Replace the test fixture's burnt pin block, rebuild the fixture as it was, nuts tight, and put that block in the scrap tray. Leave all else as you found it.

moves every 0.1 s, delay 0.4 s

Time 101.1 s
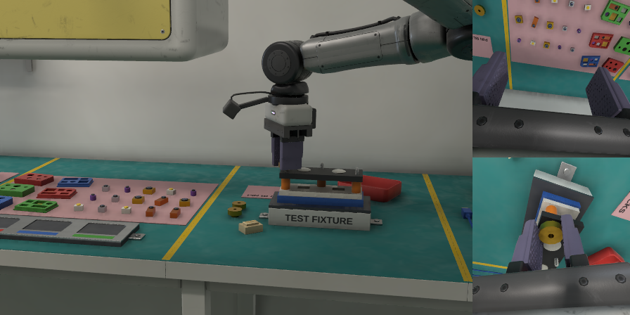C512 R521566527500600500448500585025e585500480 L450520540500600500402500518094e369482533

R500500499500441500500
R500500499500441500500
R501500499500442500500e499489505
R501500499500442500500
R501500499500441500500
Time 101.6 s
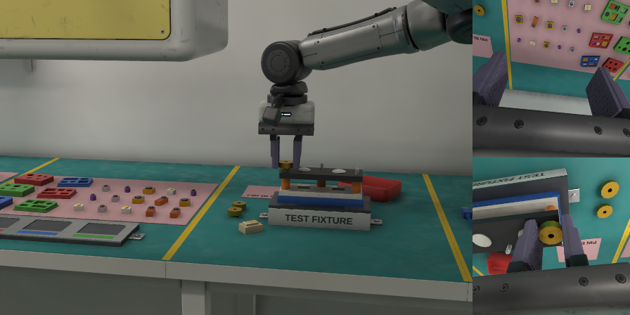C512 R521566527500600500400500491025e585494483 L450520540500600500402500518094e369482533

R501500499500441500500e499491504
R501500500500442500500
R502500500500442500500e498489505
R502500500500441500500
R502500500500441500500
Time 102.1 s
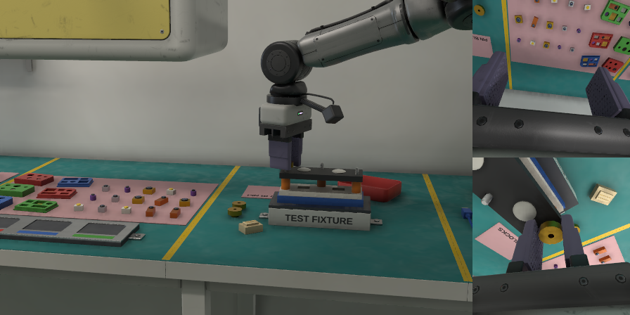C512 R520566527500600500464500407025e584489485 L450520540500600500402500518094e369482533

R502500501501441500500e497490505
R501500501501442500500
R501500501501442500500
R501500501501442500500
R501500501501441500500e497488505
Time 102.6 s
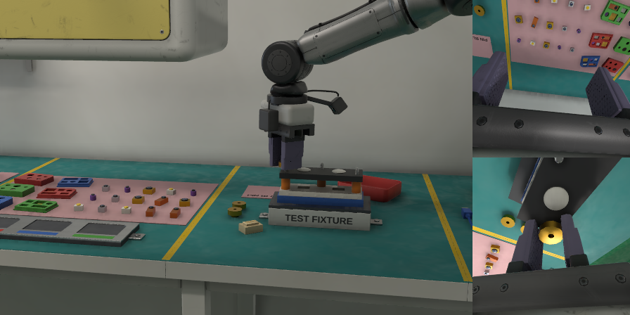C512 R520566526500600500559500419025e583485487 L450520540500600500402500518094e369482533

R500499501500441500500
R500499501500446500500
R500498501501466500500
R500498501501488500500
R500497501500498500500
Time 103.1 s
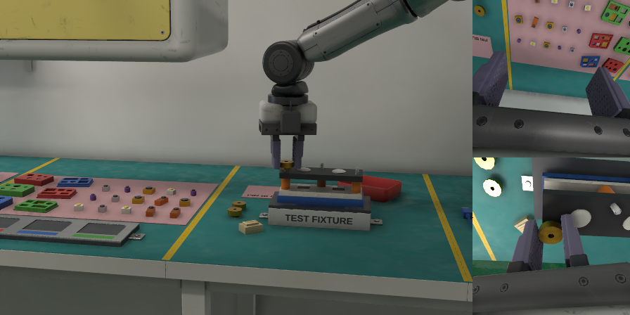C512 R521566526500600500599500517025e582479490 L450520540500600500402500518094e369482533

R500496501
hold
hold
hold
R500493500
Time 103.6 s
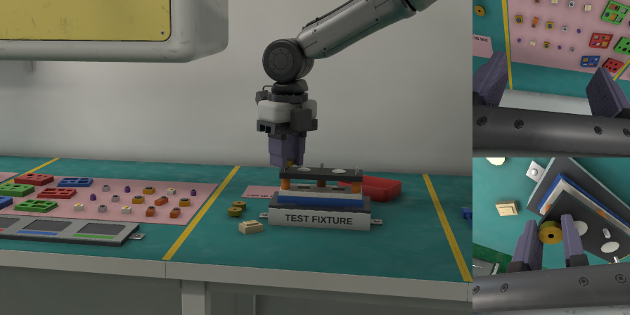C512 R521565527500600500583500556025e581477491 L450520540500600500402500518094e369482533

R500485500
R500481500
R499481501500502500500
R496489505500509500500
R493499509500517500500
R490508513500531500500e487506512
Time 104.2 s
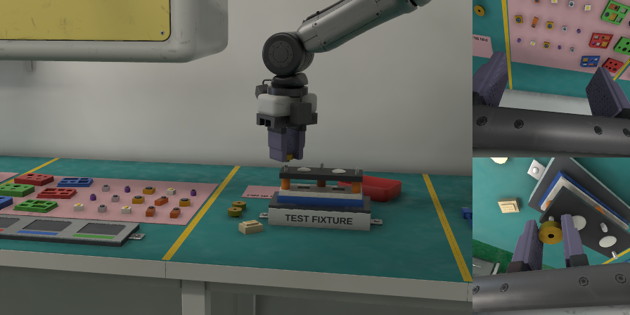C512 R521560527500600500583500555025e582474490 L450520540500600500402500518094e369482533

R489511515500544500500
R490512514500551500500
R491512512500553500500
R492511511500553500500e489513508
R492510511500553500500e489510508
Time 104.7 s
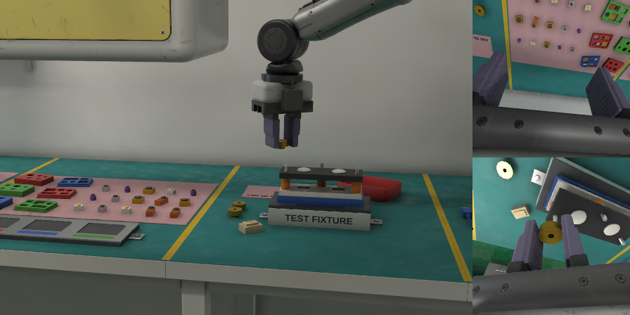C512 R518558530500600500595500530025e580474492 L450520540500600500402500518094e369482533

R492509510500553500500
R493509509500553500500
R493510508500553500500
R493510509500553500500e490513505
R494510510500553500500e490511505
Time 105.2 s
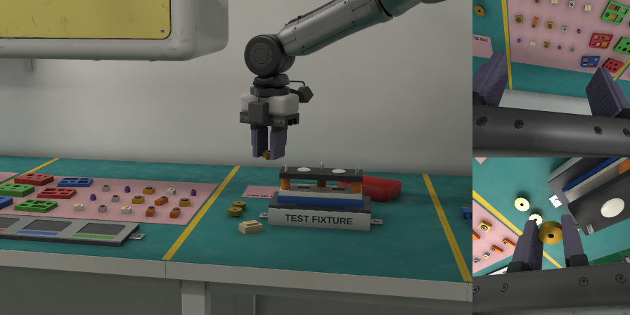C512 R513564538500600500571500429025e573483497 L450520540500600500402500518094e369482533

R493509510500553500500e491511504
R493510509500553500500e491513503
R493511509500554500500e490514503
R493511510500554500500e489515503
R492513510500553500500e488516503
